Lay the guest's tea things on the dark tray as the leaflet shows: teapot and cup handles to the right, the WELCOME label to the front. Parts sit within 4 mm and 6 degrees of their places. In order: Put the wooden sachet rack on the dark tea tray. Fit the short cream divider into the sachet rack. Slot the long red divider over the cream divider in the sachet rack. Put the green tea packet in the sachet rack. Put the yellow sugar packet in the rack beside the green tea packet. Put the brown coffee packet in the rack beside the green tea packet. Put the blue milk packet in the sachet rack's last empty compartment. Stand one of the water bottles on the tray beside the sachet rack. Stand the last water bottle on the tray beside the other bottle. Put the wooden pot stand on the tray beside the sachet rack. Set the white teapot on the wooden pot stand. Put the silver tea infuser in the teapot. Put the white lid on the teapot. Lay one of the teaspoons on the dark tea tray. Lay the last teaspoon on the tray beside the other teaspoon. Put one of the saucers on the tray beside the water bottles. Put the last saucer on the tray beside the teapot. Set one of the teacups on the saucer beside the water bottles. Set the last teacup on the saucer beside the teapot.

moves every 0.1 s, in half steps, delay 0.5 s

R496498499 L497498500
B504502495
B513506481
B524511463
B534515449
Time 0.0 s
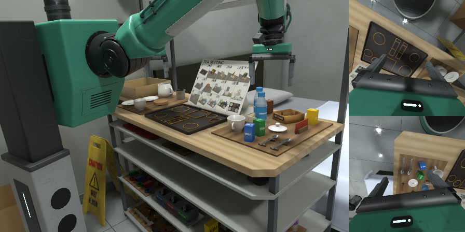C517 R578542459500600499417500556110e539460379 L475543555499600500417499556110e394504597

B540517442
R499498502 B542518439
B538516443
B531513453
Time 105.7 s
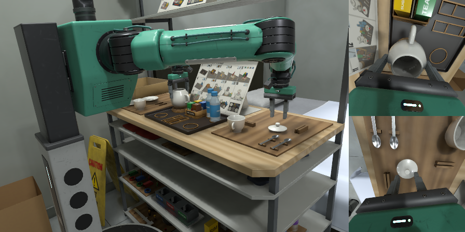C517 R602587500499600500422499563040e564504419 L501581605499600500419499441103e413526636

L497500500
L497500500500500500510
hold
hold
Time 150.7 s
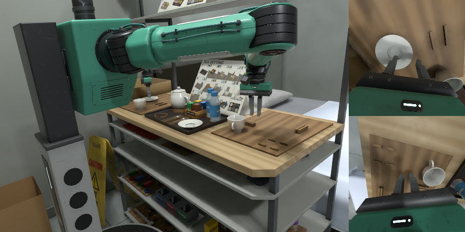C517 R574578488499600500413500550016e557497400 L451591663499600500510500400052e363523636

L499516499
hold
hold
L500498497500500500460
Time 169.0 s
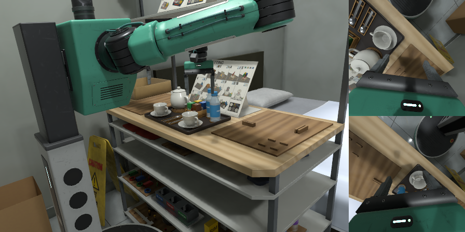C517 R522555500499600500400499507088e561485417 L451558598499600501406499534096e367514639

L543548475500478500500
L528542482500486500500
L515532490500492497500
L505518494
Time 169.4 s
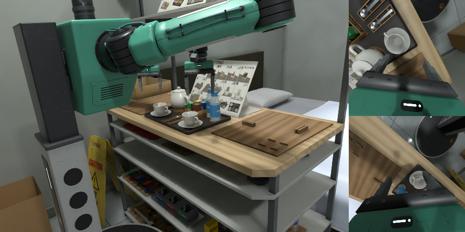C517 R522555500499600500400499507088e561485417 L464568590499600500401499511096e385520640

hold
L499498499500500500500
hold
L497502500
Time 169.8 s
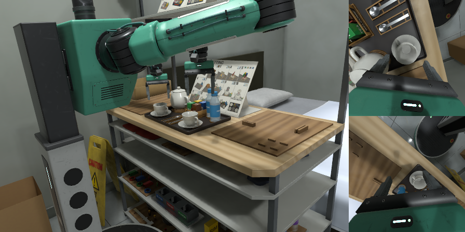C517 R522555500499600500400499507088e561485417 L473578586499600500400499496096e397528638

L496520499500498500500
L496538499
L497540500500498500500
L497530500
L499514499
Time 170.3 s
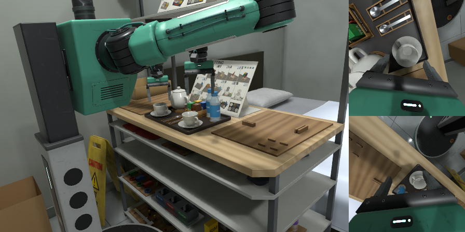C517 R522555500499600500400499507088e561485417 L474580585499600500400499495096e398529638

L499502499
hold
L499498499501500499460
L499498499501500499460
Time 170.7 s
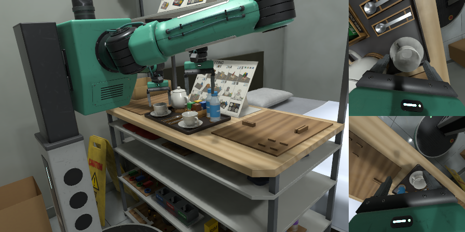C517 R522555500499600500400499507088e561485417 L473587585499600500400499494096e397532637

L499498499500500500460
L497498500500500500490
L497498500500500500490
L499498499500500500490
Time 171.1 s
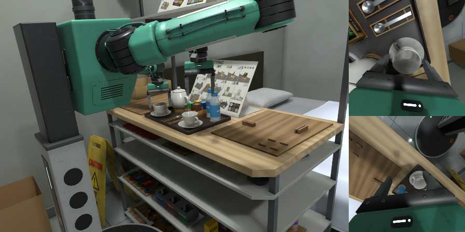C517 R522555500499600500400499507088e561485417 L473589585499600500400499494096e397533637

hold
hold
hold
hold
hold
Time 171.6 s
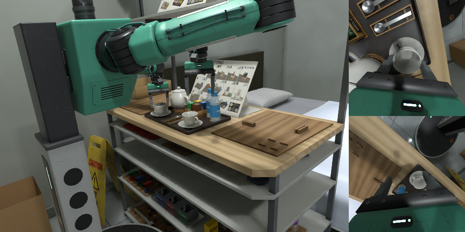C517 R522555500499600500400499507088e561485417 L473589585500600500400500494075e396533637

L499496499500508500500
L499492499500520500500
L500492500500528500500
L499496501500530500500
L497498500500520500500
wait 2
L497502497
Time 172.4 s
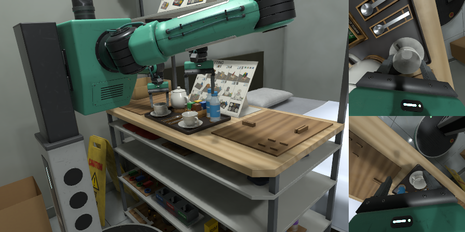C517 R522555500499600500400499507088e561485417 L474588585499600500400499501075e397532637

L498506496
hold
L499500499
L497500500499500499500
